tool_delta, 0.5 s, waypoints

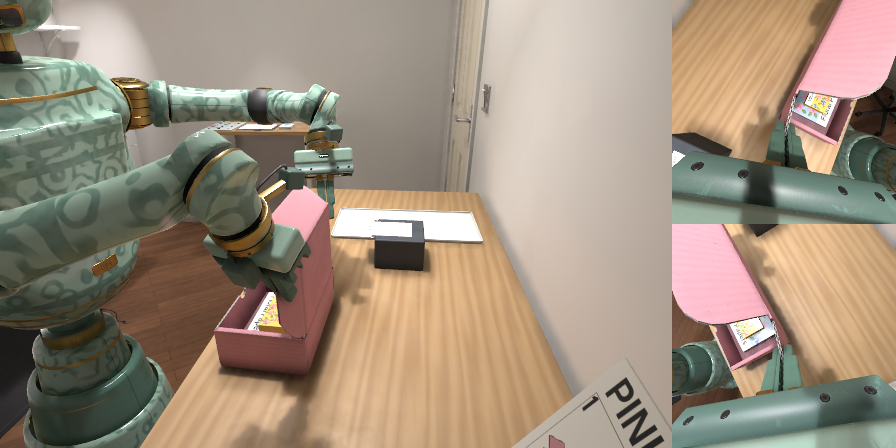R -76 300 469, 23 88 41, 89 -1 -46, 2. L -25 299 736, 5 88 -48, -100 1 -8, 2. Base. Camera 474, -1 40 92, 100 3 0

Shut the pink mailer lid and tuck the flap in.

R506473504467502557498 L505527503533502443498 B500500500
